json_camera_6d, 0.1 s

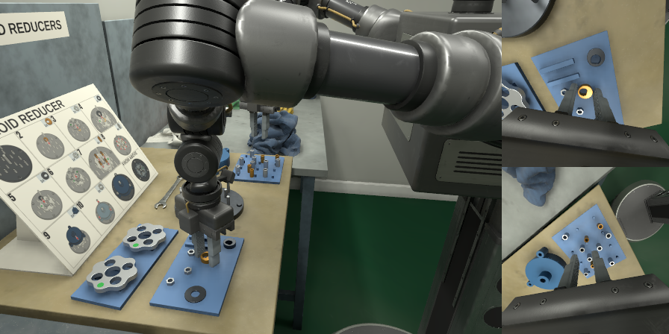R 26 -101 1022, 0 90 43, 86 22 -46, 25. L -85 169 659, 0 90 43, 75 28 -60, 31. Base. Camera 1306, 0 -90 -43
{"right": {"position": [0.026, -0.101, 1.022], "rotation": [0.510, -0.371, 0.776, 0.860, 0.219, -0.460], "gripper": 0.025}, "left": {"position": [-0.085, 0.169, 0.659], "rotation": [0.664, -0.322, 0.675, 0.748, 0.283, -0.601], "gripper": 0.031}, "base": [0.000, 0.000, 0.000]}

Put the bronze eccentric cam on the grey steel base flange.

{"right": {"position": [0.026, -0.101, 1.022], "rotation": [0.510, -0.371, 0.776, 0.860, 0.218, -0.460], "gripper": 0.025}, "left": {"position": [-0.085, 0.168, 0.659], "rotation": [0.664, -0.322, 0.675, 0.748, 0.283, -0.601], "gripper": 0.013}, "base": [0.000, 0.000, 0.000]}
